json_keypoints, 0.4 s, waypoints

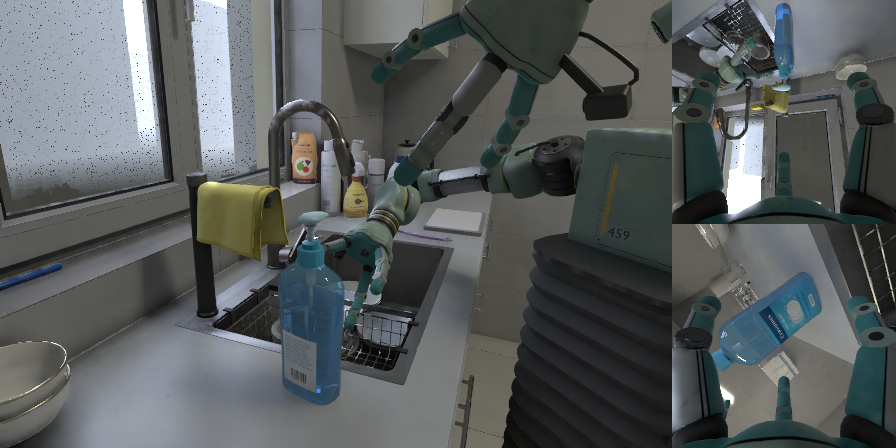R 548 -186 339, 72 52 -46, -69 56 -46, 142, tips 0 -82 147, 71 41 146, -71 41 146. L 561 37 611, 24 -62 -74, 68 65 -33, 142, tips 0 82 147, 71 -42 147, -71 -41 147. Camera 799 368 635, -38 -88 -28, -92 39 2
{"right": {"points": [461.4, -248.2, 393.6, 604.2, -231.6, 376.0, 492.5, -141.0, 301.3], "thumb": [0.0, -81.6, 146.9], "index": [70.8, 40.6, 146.4], "middle": [-71.1, 40.8, 146.5]}, "left": {"points": [532.4, 112.4, 700.6, 615.7, 90.5, 584.2, 505.8, -15.6, 638.3], "thumb": [0.0, 81.8, 146.8], "index": [71.2, -41.5, 146.6], "middle": [-70.6, -40.7, 146.6]}}

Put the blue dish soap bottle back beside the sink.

{"right": {"points": [467.0, -242.1, 396.3, 609.3, -221.7, 379.2, 495.4, -131.4, 307.4], "index": [70.9, 40.6, 147.1], "middle": [-70.9, 40.6, 147.1]}, "left": {"points": [532.0, 112.3, 700.8, 615.3, 90.5, 584.4, 505.3, -15.6, 638.5], "thumb": [0.0, 81.7, 146.8], "index": [71.3, -41.5, 146.5], "middle": [-70.7, -40.6, 146.5]}}
